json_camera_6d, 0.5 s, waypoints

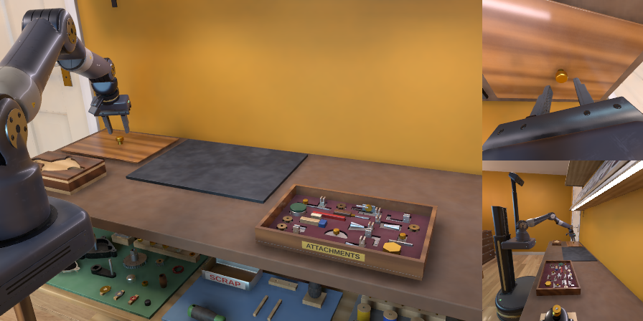R -400 -102 1502, 6 73 68, -100 5 3, 44. Base. Camera 515, -6 -92 -38
{"arm": {"position": [-0.400, -0.102, 1.502], "rotation": [0.015, 0.680, -0.733, -0.998, 0.051, 0.027], "gripper": 0.044}, "base": [0.000, 0.000, 0.000]}

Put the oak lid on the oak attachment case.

{"arm": {"position": [-0.398, -0.071, 1.516], "rotation": [0.015, 0.681, -0.732, -0.998, 0.051, 0.027], "gripper": 0.044}, "base": [0.000, 0.000, 0.000]}
